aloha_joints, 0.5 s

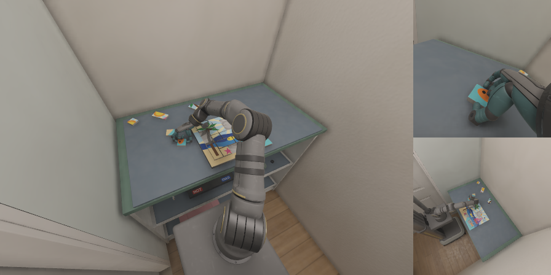R joints 38 48 36 81 25 71 -81, 494 39 14, -32 28 -90, 38 91 14, 24, tips 13 14 90, 14 65 91, 5 37 62. Torso joints 474. Base. Camera 12 126 585, 61 -28 -74, -41 -91 0
[0.664, 0.838, 0.629, 1.412, 0.431, 1.238, -1.415, 0.30, 0.013, 0.014, 0.090, 0.014, 0.065, 0.091, 0.005, 0.037, 0.062, 0.474, 0.000, 0.000, 0.000]

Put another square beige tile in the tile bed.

[0.664, 0.838, 0.629, 1.411, 0.431, 1.238, -1.415, 0.11, 0.013, 0.021, 0.090, 0.015, 0.057, 0.089, 0.005, 0.037, 0.059, 0.474, 0.000, 0.000, 0.000]
